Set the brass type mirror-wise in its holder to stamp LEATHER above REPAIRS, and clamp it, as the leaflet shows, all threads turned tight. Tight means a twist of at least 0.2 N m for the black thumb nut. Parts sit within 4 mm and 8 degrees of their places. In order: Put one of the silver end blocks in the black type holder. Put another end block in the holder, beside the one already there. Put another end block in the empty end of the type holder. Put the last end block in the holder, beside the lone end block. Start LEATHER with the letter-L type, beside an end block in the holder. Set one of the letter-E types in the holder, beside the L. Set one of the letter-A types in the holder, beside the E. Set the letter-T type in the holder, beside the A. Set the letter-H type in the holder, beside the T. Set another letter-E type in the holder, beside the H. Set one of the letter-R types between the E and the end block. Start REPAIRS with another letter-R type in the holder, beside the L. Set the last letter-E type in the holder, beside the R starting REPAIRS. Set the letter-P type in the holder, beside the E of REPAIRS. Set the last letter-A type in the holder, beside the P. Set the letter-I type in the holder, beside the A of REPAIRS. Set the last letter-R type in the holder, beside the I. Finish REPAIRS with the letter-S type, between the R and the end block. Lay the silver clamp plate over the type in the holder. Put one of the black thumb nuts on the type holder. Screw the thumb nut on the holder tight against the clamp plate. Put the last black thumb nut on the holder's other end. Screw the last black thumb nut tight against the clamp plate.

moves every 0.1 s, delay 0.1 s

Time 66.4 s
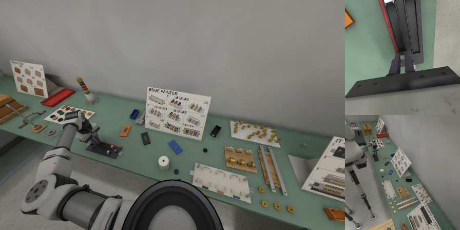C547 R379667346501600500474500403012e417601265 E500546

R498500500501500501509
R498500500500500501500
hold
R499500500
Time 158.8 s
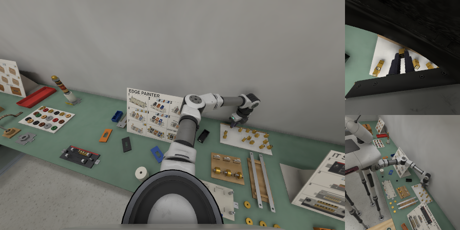C550 R605664367499600501592500539012e523588335 E500549

R495465498500498500500
R478463489500491499500
R459471478500485500500
R447480473500482500500
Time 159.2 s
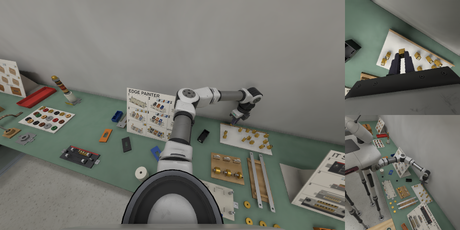C550 R598652364500600502588499547012e516581337 E500549

R443487471499480500500e439491500
R443491470499477500500e439493495
R442493470499475501500e442492491
R442494470499474501500
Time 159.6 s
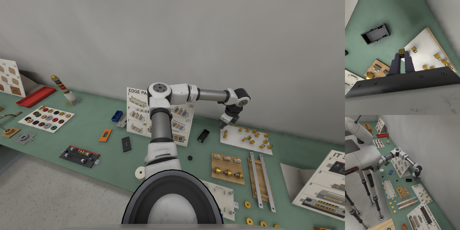C550 R574645350499600503569499572012e489575336 E500549

R442494470499473500500
R441496471499471500500
R441496472499469500500
R441496473499468500500
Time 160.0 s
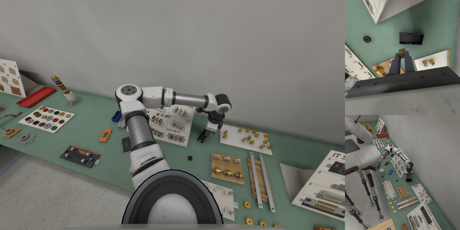C550 R549643337499600502533499594012e464572328 E500549

R440496475499468500500
R439496478499467500500
R438497481499465501500e446497446
R437498487499465501500e451497440
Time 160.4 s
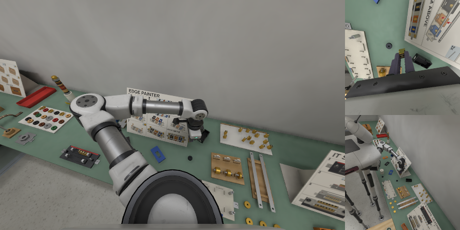C550 R522642327499600500485499599012e439568310 E500549

R436499492499465500500e457496434
R435499494499464500500e464495431
R435500494500464500500e472496430
R436500490500464501500e478496429
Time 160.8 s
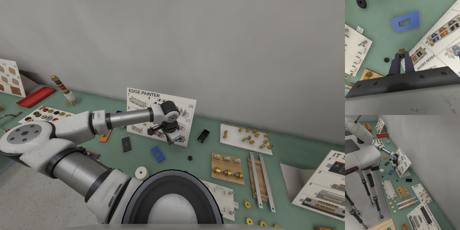C550 R494641322499600499436500577012e420567281 E500549

R438500485500464501500
R439501482500465500500
R438501483500465500500
R437502488500465500500
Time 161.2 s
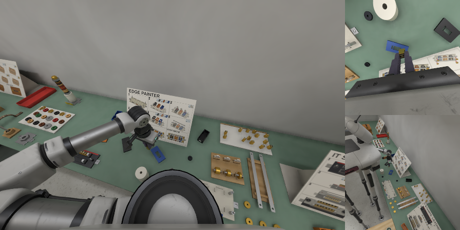C550 R467642315500600499405501532012e414566249 E500549

R436503493499466501500
R436504498499467501500
R436504501500467501500
R436504503500468500500e502507486
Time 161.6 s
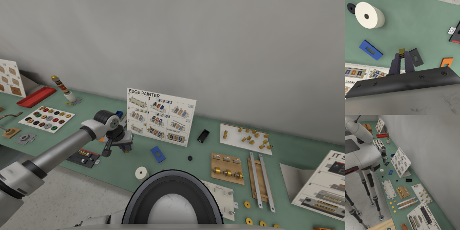C550 R439643312501600498402500481012e415565229 E500549

R436504505500469500500e500510494
R436505506500470501500e499507501
R436505507500472501500
R436505509500473501500
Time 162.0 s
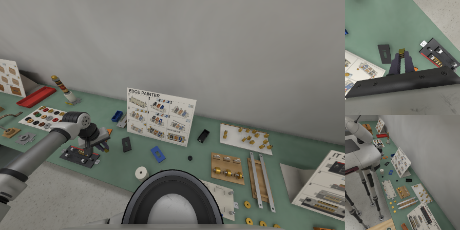C550 R411645313502600498421500438012e416568226 E500549

R436506509500474501500
R437507509500476501500
R437507509500478501500
R439509509500480501500
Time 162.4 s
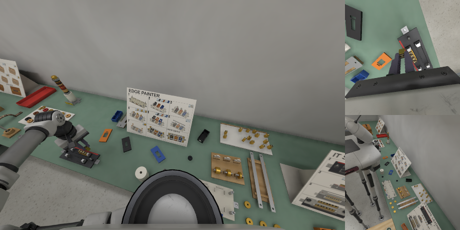C550 R383647316502600499451500413012e414571233 E500549

R444512509500483501500
R462518507500488501500
R481521505501492501500
R493514503501496501500
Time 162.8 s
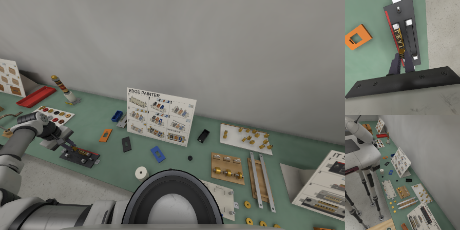C550 R362654318503600499472500404012e413577246 E500549

hold
hold
hold
hold
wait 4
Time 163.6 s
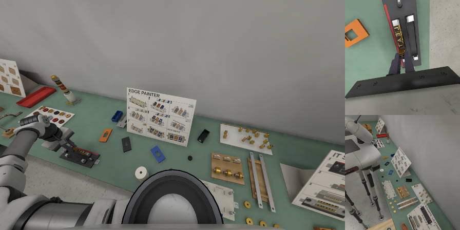C550 R361656318502600500474500403012e413580247 E500549

R501507500
R502514500
R501515500
R500512500
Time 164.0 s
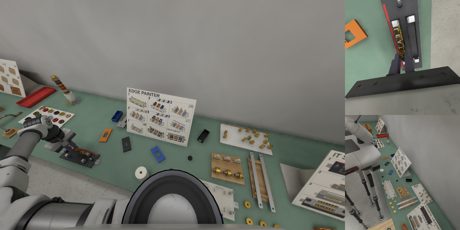C550 R362660318502600500474500403012e413581247 E500549

R500509500
R500506501
R500505500
R501504500
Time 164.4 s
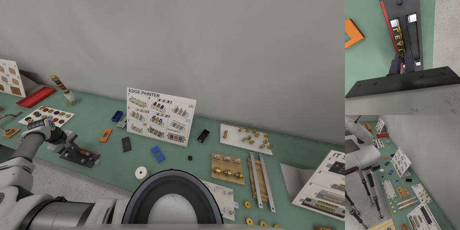C550 R362663318502600500474500403012e413583248 E500549

R502503500
R503501499
R502501499
R502502499
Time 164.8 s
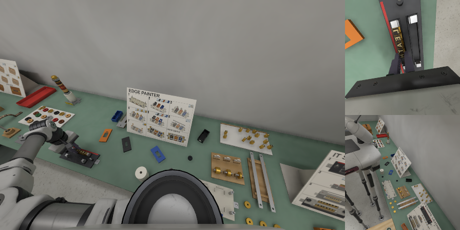C550 R362664318501600500475500403012e413584248 E500549

hold
hold
R501502499499500499510
R501502499499500499509
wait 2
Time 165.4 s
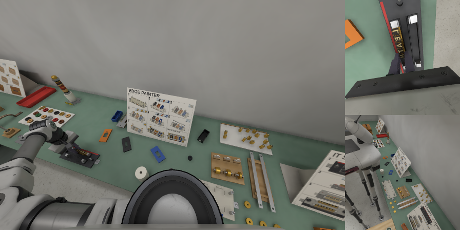C550 R362665318502600500475500403020e413584248 E500549

hold
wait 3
R501483500500503500500
R506466500500506500500
R526466497500510500500
